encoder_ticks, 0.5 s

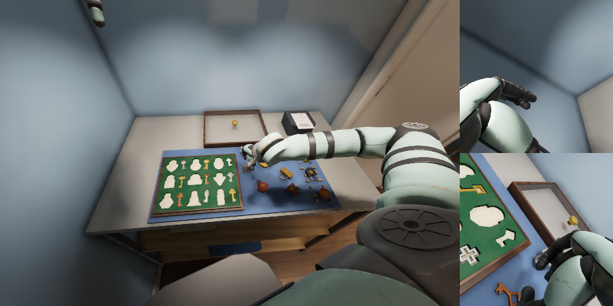R joints 49 74 -64 127 55 -78 102, 437 -253 60, 0 1 -100, 100 -5 0, 14, tips 15 21 91, 15 58 91, 6 36 62. L joints 150 42 -102 83 133 -100 100, 479 27 515, 13 15 -98, -98 -10 -15, 81, tips 13 10 103, 18 -89 104, 3 -90 105. Torso joints 287. Base. Head -22 45. Camera 110 -32 563, 60 -27 -76, -38 -93 3
2600,2892,1321,3497,2672,1159,3209,14,15,21,91,15,58,91,6,36,62,3754,2524,887,2991,3556,907,3189,81,13,10,103,18,-89,104,3,-90,105,287,0,0,2048,1795,2557

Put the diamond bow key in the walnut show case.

2586,2871,1315,3484,2654,1137,3239,14,15,21,91,15,57,92,5,36,62,3754,2524,887,2992,3556,907,3189,81,13,10,103,18,-89,104,3,-90,105,287,0,0,2048,1796,2557
